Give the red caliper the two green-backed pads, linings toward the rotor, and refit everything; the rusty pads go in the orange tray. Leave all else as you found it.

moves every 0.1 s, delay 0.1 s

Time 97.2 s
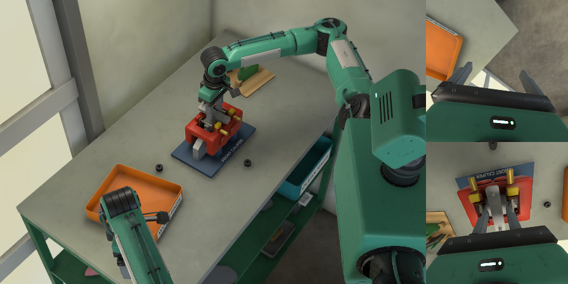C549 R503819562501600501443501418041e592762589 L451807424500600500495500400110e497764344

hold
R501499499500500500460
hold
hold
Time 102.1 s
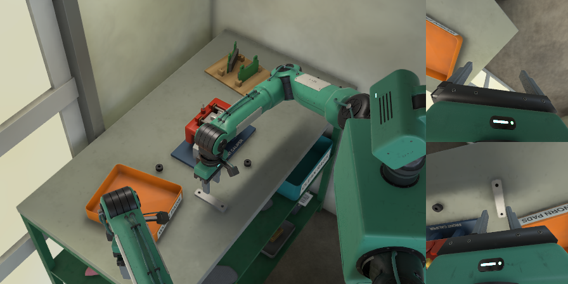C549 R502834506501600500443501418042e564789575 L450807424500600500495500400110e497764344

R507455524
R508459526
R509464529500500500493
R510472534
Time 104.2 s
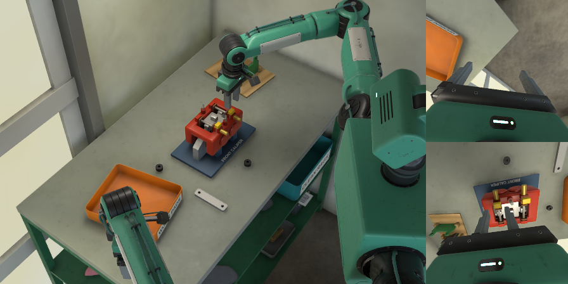C549 R517809564501600501443501418035e606745590 L451807424500600500495500400110e497764344

R502511498
R502516498501500501500
R501518499
R501514499
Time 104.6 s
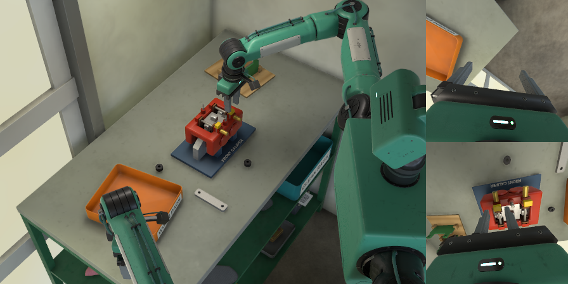C549 R518815564500600501443501418035e605746590 L451807424500600500495500400110e497764344

R501509499
hold
hold
R501499499500500500465
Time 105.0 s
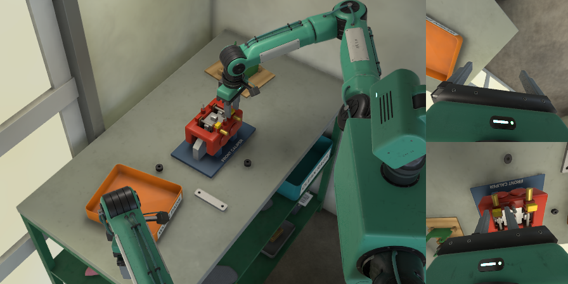C549 R518818564500600501443501418035e605746590 L451807424500600500495500400110e497764344

hold
hold
hold
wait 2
R501493499
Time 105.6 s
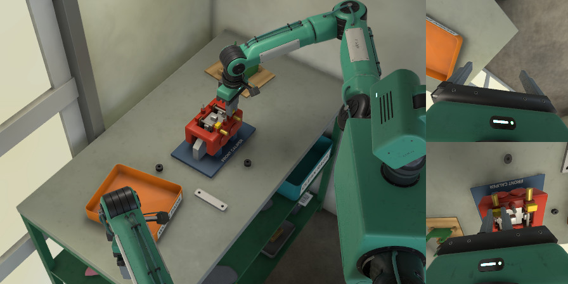C549 R518818564501600501443501418019e605746590 L451807424500600500495500400110e497764344

R501487499
R502484499
R502485499
R501486503
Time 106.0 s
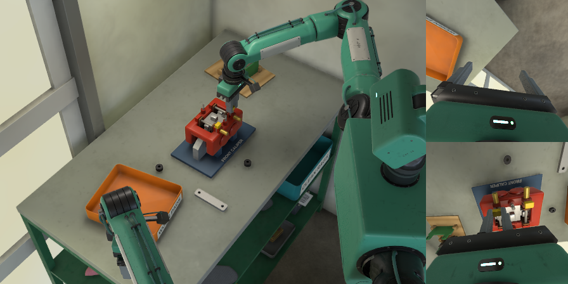C549 R518813564500600501443501418019e606746590 L451807424500600500495500400110e497764344

R501488511
R501492527
R502497541e506494499
R503500547e506495499
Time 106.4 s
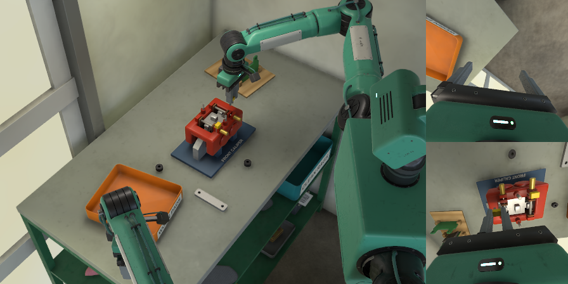C549 R518810572501600501443501418019e608743590 L450807424500600500495500400110e497764344

R502502547e505500500
R502508543e500501500
R502515537e495504501
R502524531
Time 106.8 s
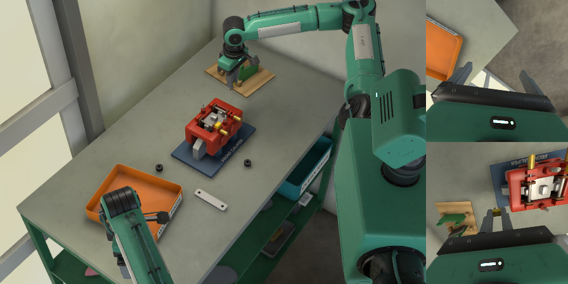C549 R518814594501600500443501418019e610741589 L451807424500600500495500400110e497764344

R501531526
R502539521
R501541519
R501542517
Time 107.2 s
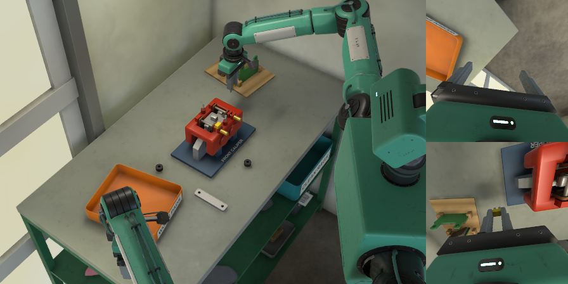C549 R518830605501600500443501418019e606746590 L451807424500600500495500400110e497764344

R501541514
R502536508
R501529502
R501519499
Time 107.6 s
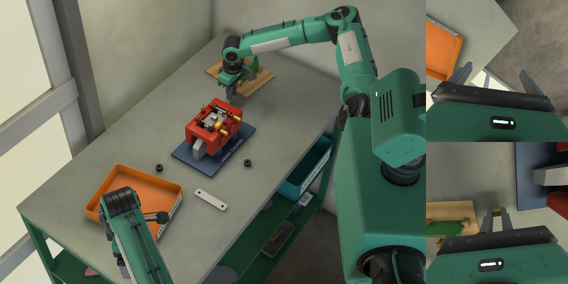C549 R519847609501600501443501418019e601753590 L451807424500600500495500400110e497764344

R501510498
hold
hold
hold
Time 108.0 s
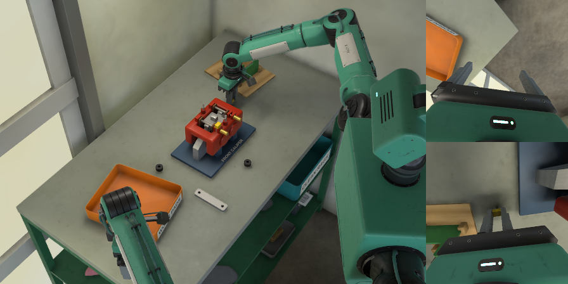C549 R519849609500600501443501418019e601754590 L451807424500600500495500400110e497764344

R501501499500500500516
hold
hold
hold
hold
